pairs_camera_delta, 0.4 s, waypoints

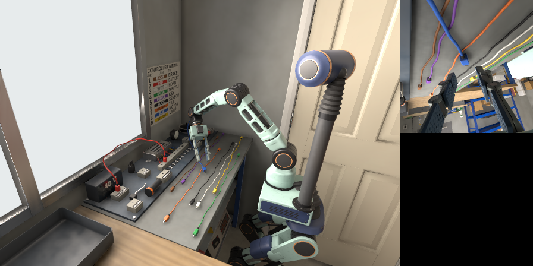R 17 131 1225, 16 89 -42, 97 -6 24, 40. Base. Camera 678, 3 -91 -40

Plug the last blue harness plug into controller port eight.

position x=+1 y=+6 z=+0 rotation rx=+0.0 ry=-0.2 rz=-0.2 | base forward=+0 left=+0 turn_left=+0.0
